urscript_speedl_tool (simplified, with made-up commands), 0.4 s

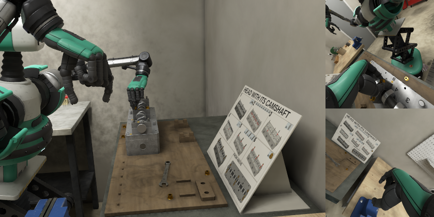R -150 126 590, 0 100 0, 100 0 7, 30, tips 15 16 125, 15 78 126, 6 44 74, -10 40 66, -22 39 59. L -139 331 1308, -2 100 -5, 36 6 93, 2, tips 16 -34 124, 17 -57 126, 7 -45 63, -10 -42 56, -22 -42 51. Base. Camera 1341, -1 26 97, 100 5 0

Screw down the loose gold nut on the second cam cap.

right: speedl(in_tool([0.000, 0.000, 0.000, 0.00, 0.00, 0.00]), a=5)
right: rq_move(174)
right: set_thumb([0.000, 0.000, 0.000])
right: set_index([0.000, 0.000, 0.000])
right: set_middle([0.000, 0.000, 0.000])
right: set_ring([0.000, 0.000, 0.000])
right: set_little([0.000, 0.000, 0.000])
left: speedl(in_tool([0.000, 0.000, -0.004, -0.01, -0.09, -1.91]), a=5)
left: rq_move(249)
left: set_thumb([-0.002, 0.034, 0.010])
left: set_index([-0.005, -0.035, 0.012])
left: set_middle([0.000, 0.000, 0.000])
left: set_ring([0.001, 0.002, 0.001])
left: set_little([0.000, 0.000, 0.000])
set_base([0.000, 0.000, 0.000])
